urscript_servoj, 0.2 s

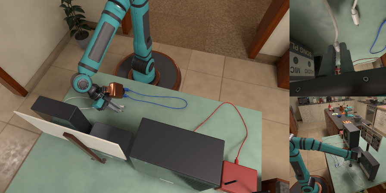R joints 12 -5 122 41 77 -116, 560 43 60, 1 65 -76, -100 2 0, 10. Camera 903 339 881, -47 -20 -86, -31 95 -4
servoj([0.2038, -0.0859, 2.1223, 0.7233, 1.3352, -2.0166])
rq_move(232)

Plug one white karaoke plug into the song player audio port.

servoj([0.1795, -0.1438, 2.1624, 0.7756, 1.2059, -1.8428])
rq_move(255)
